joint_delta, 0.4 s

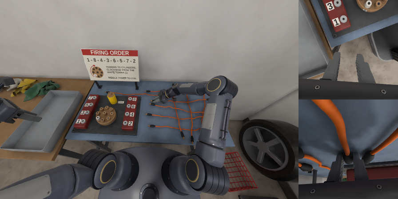R joints 7 61 10 80 28 43 68, 555 -17 16, 1 73 -69, -100 2 0, 16. L joints -12 -24 -45 93 -23 86 -62, 218 501 318, 19 -9 -98, -43 -90 0, 28. Torso joints 495. Base. Head 3 53. Camera 46 5 701, 60 3 -80, 5 -100 0

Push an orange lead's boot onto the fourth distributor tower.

R466464470506481516540484 B500500500
